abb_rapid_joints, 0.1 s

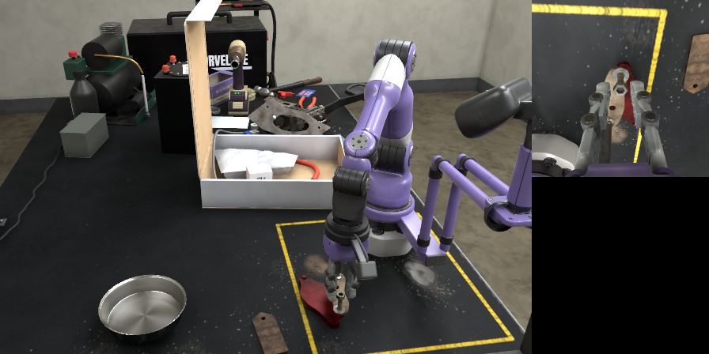R joints -57 16 110 0 54 141, 168 254 87, 0 0 -100, 100 9 0, 21. Camera 385 883 658, -12 -87 -48, -99 14 0
MoveAbsJ [-56.5,16.4,109.6,0.0,54.3,141.4], vmax, fine, tool0;
g_MoveTo 21.2;

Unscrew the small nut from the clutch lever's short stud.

MoveAbsJ [-56.4,16.4,109.6,-0.1,54.3,158.9], vmax, fine, tool0;
g_MoveTo 10.3;
